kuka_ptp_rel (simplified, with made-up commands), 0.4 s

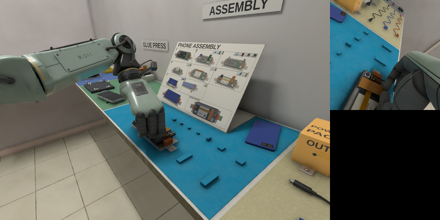R joints -36 7 90 -36 -111 107, 468 138 29, 1 0 -100, 18 -98 0, 0, tips 22 44 128, 25 68 130, 8 52 89, -13 48 80. Torso joints 782. Camera 374 -263 301, 29 86 -43, 94 -34 -4

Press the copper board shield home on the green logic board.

PTP_REL {A1 0.12, A2 0.51, A3 -0.04, A4 0.47, A5 -1.27, A6 1.33}
GRIP(0.2)
SET_thumb({thumb_x 0.0, thumb_y 0.2, thumb_z 1.3})
SET_index({index_x -1.0, index_y 0.4, index_z 0.7})
